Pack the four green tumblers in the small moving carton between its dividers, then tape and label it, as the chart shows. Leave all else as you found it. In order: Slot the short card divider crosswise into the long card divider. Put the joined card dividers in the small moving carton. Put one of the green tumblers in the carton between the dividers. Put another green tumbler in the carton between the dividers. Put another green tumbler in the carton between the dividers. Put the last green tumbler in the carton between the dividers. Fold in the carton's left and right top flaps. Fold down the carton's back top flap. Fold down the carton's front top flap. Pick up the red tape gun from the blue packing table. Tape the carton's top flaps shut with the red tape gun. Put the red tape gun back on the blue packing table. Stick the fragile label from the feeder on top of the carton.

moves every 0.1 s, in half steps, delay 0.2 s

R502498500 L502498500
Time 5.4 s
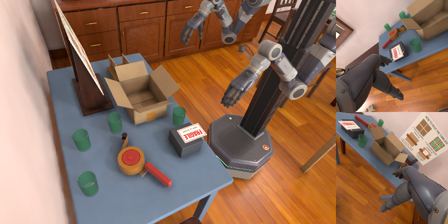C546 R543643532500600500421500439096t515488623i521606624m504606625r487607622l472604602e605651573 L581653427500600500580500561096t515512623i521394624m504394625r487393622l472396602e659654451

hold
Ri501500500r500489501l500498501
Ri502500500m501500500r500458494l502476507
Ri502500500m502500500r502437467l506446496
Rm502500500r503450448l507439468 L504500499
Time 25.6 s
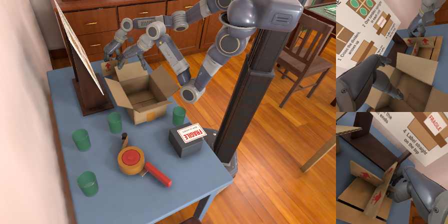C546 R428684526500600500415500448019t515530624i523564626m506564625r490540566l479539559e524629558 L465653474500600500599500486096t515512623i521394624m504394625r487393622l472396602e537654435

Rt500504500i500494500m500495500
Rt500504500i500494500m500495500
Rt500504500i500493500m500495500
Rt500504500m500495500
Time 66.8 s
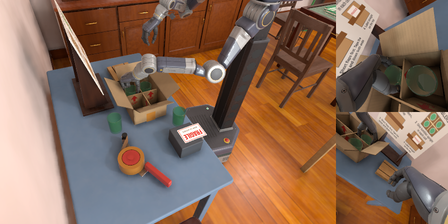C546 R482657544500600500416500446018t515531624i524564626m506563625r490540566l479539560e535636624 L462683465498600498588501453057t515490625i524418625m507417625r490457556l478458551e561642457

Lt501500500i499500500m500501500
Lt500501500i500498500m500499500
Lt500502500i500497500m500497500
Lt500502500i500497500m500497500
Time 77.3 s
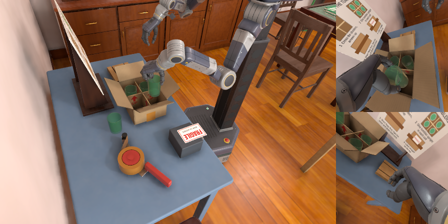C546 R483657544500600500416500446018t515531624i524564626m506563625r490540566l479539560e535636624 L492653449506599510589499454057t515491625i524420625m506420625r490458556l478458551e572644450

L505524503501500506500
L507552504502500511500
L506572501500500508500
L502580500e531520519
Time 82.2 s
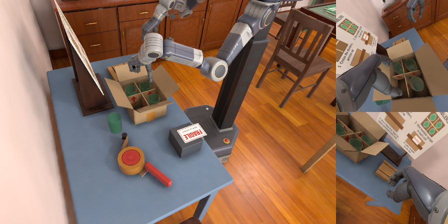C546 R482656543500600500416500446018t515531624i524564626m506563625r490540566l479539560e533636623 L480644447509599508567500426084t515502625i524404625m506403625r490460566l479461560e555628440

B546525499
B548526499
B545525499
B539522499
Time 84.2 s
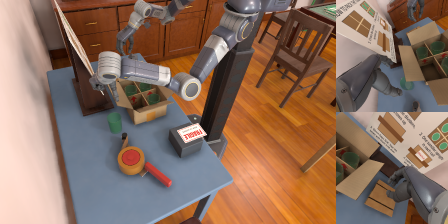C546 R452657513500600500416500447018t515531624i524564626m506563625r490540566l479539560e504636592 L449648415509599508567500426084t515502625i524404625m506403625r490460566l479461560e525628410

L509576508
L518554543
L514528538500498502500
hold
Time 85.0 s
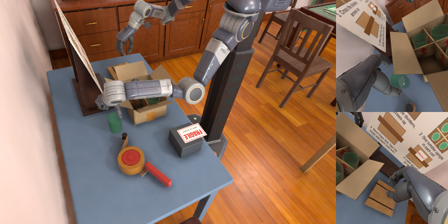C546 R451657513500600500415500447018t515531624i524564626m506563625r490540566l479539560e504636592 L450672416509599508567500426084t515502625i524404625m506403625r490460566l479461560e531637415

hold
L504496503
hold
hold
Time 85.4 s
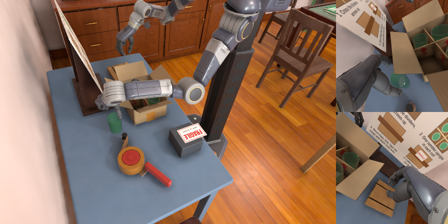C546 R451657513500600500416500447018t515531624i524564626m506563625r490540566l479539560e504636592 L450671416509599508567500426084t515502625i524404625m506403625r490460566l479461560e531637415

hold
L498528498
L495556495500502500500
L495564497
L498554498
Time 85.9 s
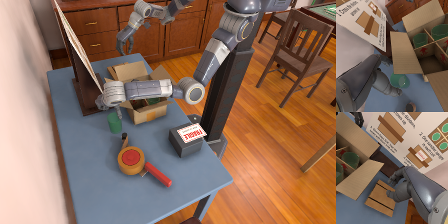C546 R451657513500600500416500447018t515531624i524564626m506563625r490540566l479539560e504636592 L450674416509599508567500426084t515502625i524404625m506403625r490460566l479461560e531637415

L502532500
hold
hold
hold
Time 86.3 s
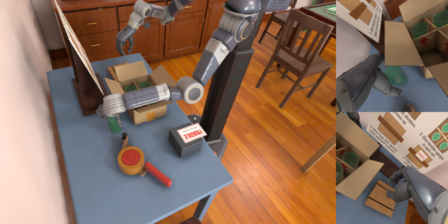C546 R451657513500600500416500447018t515531624i524564626m506563625r490540566l479539560e504636592 L449685415509599509567500425084t515502625i524404625m506403625r490460566l479461560e530637417

Lt500496500i500504500m500504500
Li500505500m500505500
Lt500496500i500505500m500505500
Lt500496500i500505500m500505500
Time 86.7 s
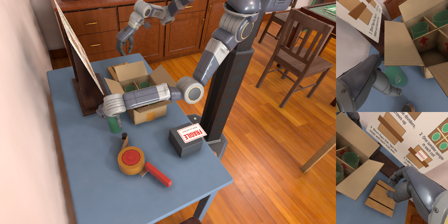C546 R451657513500600500416500447018t515531624i524564626m506563625r490540566l479539560e504636592 L449685415509599508567500425079t515500625i524406625m506405625r490460566l479461560e530637417

Lt500496500i500505500m500505500
Lt500496500i500505500m500505500
Lt500496500i500505500m500505500
Lt500496500i500505500m500505500
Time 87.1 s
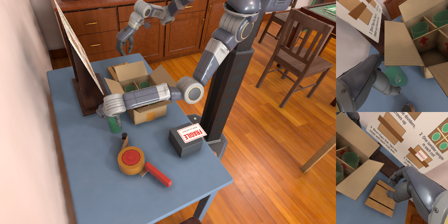C546 R451657513500600500416500447018t515531624i524564626m506563625r490540566l479539560e504636592 L449685415509599508567500425068t515496625i524413625m506412625r490460566l479461560e530637417

Lt500496500i500501500m500505500
Lt500496500i500499500m500505500
Lt500501500m500505500
Lt500497500i500503500m500501500
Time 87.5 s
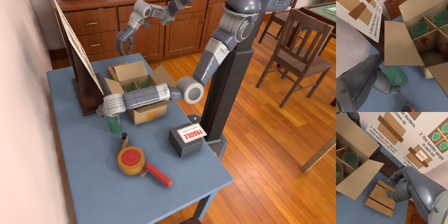C546 R451657513500600500416500447018t515531624i524564626m506563625r490540566l479539560e504636592 L449685415509599508567500425060t515492625i524415625m506418625r490460566l479461560e530637417

Lt500491500i499506500m500504499r500500498l500500498
Lt500484499i499508500m500505499r500500497
Lm500506499l501500497
Lt500485499i500507500m500507499r500500497
Li500508499r500500497l501500498
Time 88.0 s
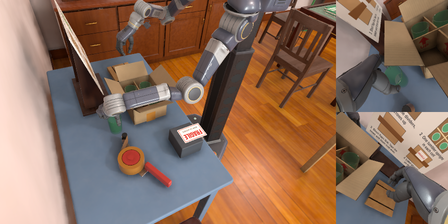C546 R451657513500600500416500447018t515531624i524564626m506563625r490540566l479539560e504636592 L449685415509599508567500426057t515491625i524417626m506419625r490460564l479461558e530637417

Lm500508498l500500498
Lr500500497l500500498
L500494500
L491468492t501485499m500507499r500499497l500499498
L481436482
L481420472
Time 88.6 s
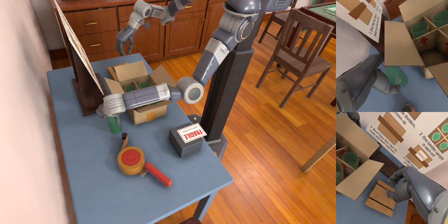C546 R451657513500600500416500447018t515531624i524564626m506563625r490540566l479539560e504636592 L449685415509599508567500425057t515491625i524418625m506419625r490460560l479461554e530637417

L494424462r500499498l500499498
L515446440
L535464420
L542460419t502485499i499507500r499499499
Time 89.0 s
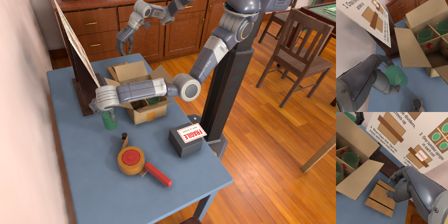C546 R451657513500600500416500447018t515531624i524564626m506563625r490540566l479539560e504636592 L445670409509599508567500425057t515491625i524418625m506419625r490459558l478459552e525630412

L536442434500498500500
L522418464498496498500e503466468
L511402496498496498500
L514406532500492500500
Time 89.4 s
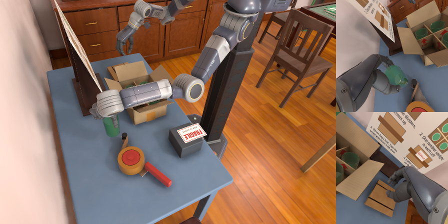C546 R451657512500600500416500446018t515531624i524564626m506563625r490540566l479539560e504636592 L453658391509599509568501426057t516491625i524418626m506419625r490458556l478459551e527623403

L524424558500488500500
L536454579500486500500
L542480593500484500500
L543494597502484500500
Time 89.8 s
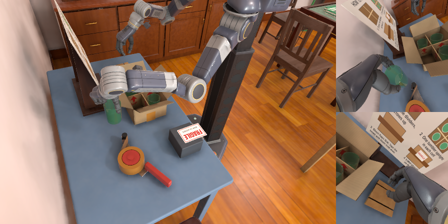C546 R451657513500600500415500447018t515531624i524564626m506563625r490540566l479539560e504636592 L457640399508599508573500431057t516491625i524418626m506419625r490458556l478459551e530628405

L541498599502484500500
L542498599500484498500
L543500597500486498500
L540512590502486500500
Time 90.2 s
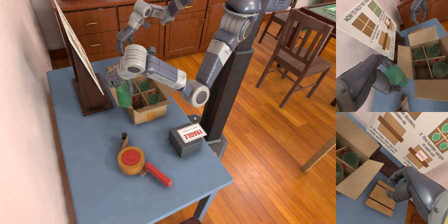C546 R451657513500600500416500447018t515531624i524564626m506563625r490540566l479539560e504636592 L465639418507599510580500440057t516491625i524418626m506419625r490458556l478459551e535638412

L535530577502486500500
L521554545500488500500
L509568516500492500500t500484498r500499500
L504548503
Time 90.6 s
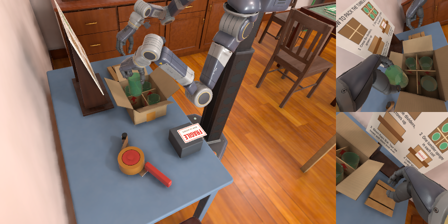C546 R451657513500600500416500447018t515531624i524564626m506563625r490540566l479539560e504636592 L473643438506599511586500449057t516491625i524418626m506419625r490458556l478459551e543648423

hold
hold
hold
L502524502497498504500
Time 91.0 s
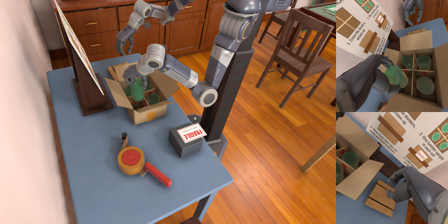C546 R451657513500600500416500447018t515531624i524564626m506563625r490540566l479539560e504636592 L474653440506599511588500453057t516490624i524418626m506419625r490457556l478459551e549652429

L503554505495496505500
L505572503
L504580501498500502500
L502586500
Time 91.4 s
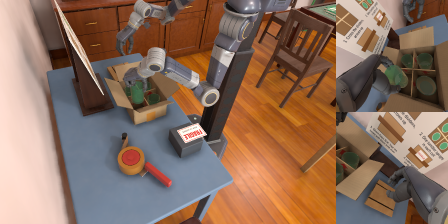C546 R451657513500600500416500447018t515531624i524564626m506563625r490540566l479539560e504636592 L474659440504600509589501454057t515490624i524418626m506419625r490457556l478459551e553654432

L500584500
L502564500
L502542498
L500522498
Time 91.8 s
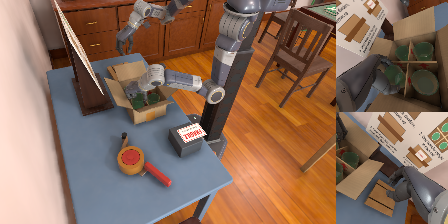C546 R451657513500600500416500447018t515531624i524564626m506563625r490540566l479539560e504636592 L474678440504600508589501454057t515490624i524418626m506419625r490457556l478459551e562657440

hold
hold
hold
L500500498t500491500i499504500m500504499
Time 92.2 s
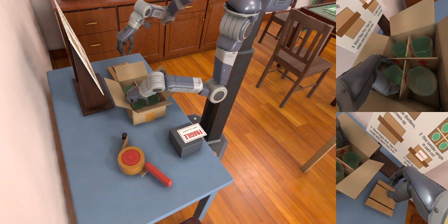C546 R452657513500600500415500447018t515531624i524564626m506563625r490540566l479539560e504636592 L474684440503600508588501453057t515490624i524418626m507419625r490457556l478459551e564658442

Lt500498500i500501500m500501500
Lt500501500i500499500m500499500
Lt500502500i500497500m500497500
Lt500502500i500497500m500497500
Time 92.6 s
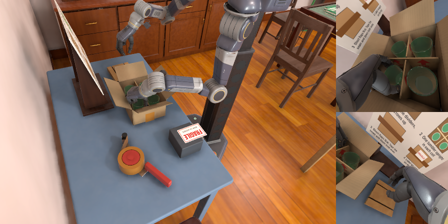C546 R451657513500600500416500447018t515531624i524564626m506563625r490540566l479539560e504636592 L474684440503600508588501453058t515491624i524417626m507419625r490457556l478459551e564658442

hold
Lm499497500
hold
hold
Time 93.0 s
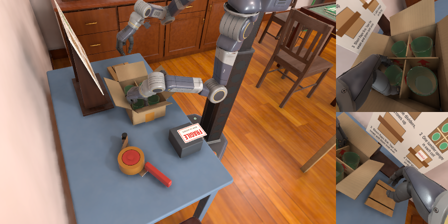C546 R451657513500600500416500447018t515531624i524564626m506563625r490540566l479539560e504636592 L474684440503600508589501454063t515494624i524414626m507417626r490457556l478459551e564658442

R498468500500484500500t500498500i500501499m500501500 L500452500t500502500i500499500m499496500
R492440498500470500500t500490500i500509499m500510500 L500406500t500509500i500490500m498485499r500501502l500500503
R487448495500464500500t500482500i500518500m500518500 L500388500t500517499i500482499m499479499r500502506l500501503
R483472494500462500500t500476500i500524500m500524500 L502390498t500516498i499483498m500483499r500501504l501502506e452480449
R478488495500462500500t500474500i500526500m500526500 L505392495500504500500m501491500e448474444
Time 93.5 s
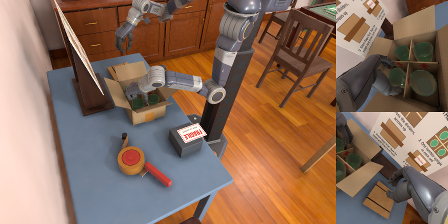C546 R450650513500600500422500437023t515528624i524566625m506566625r490540566l479539560e500632594 L474674440503600508589501454071t515496624i524411626m506410626r490457557l478459552e560657439

R478496495498464500500t501476500i499521500m500526500 L511400486498506500500m501498500r500500502l500500503
R477498495498464502500t501482498i499513499 L522434454498510502500t500501500i500499500l500500502
R477498495500464502500i500507498 L533472419498512502500r500500502
R477500493500464500500t500497499i500503499 L541492402498512502500r500500502
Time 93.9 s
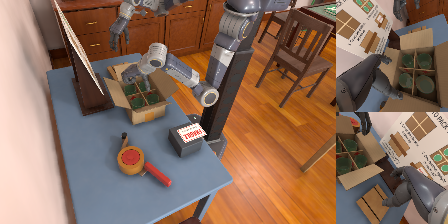C546 R446647511501600500443501418086t515497625i524598626m506598626r490540566l479539560e495626595 L475650439503600507588501452096t515512623i524395624m506393625r490459561l478461557e550652428

R477500493500464500500 L544498399498512502500r500500502l501500501
R477500495500462502500 L541500400496512501500r500500502e523484450
R477500495500462502500i500502499 L541500400496514501500e537474432
R478504495500464500500 L543500401496514501500r500501501e546468428
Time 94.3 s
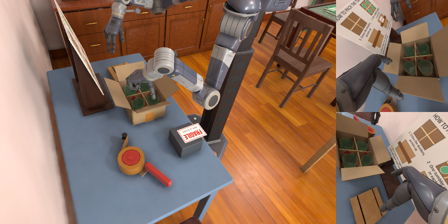C546 R440647510500600500468500405096t515488623i524604625m506606626r490540566l479539560e490623593 L483647419502600505583501444096t515512623i524394624m507394625r490459564l478461559e551649421

R482514496500464500500 L540506406495512503500r500501501e551466435
R486538497500464502500 L531536431497510504500e553480462
R492556498500466500500 L519564457498510502500e538500494
R498542502500480500500 L508548483e517506506
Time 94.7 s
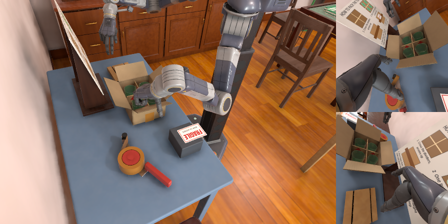C546 R435648509500600500496500400096t515488623i523602626m506606626r490540566l479539560e484619588 L491647397500600501577500436096t515512623i524394624m507394625r490460566l479461559e560643407

L502516498
hold
hold
hold
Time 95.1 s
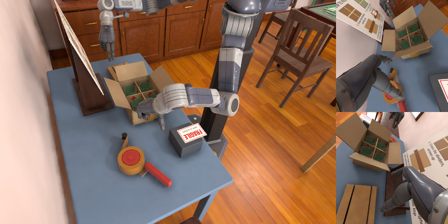C546 R433657509500600500512500401096t515488623i523602626m506606626r490540566l479539560e482620585 L494657391500600500574500432096t515512623i524394624m507394625r490460566l479461559e566643406

hold
R500500502 L500500500
R500500502500498500500
hold
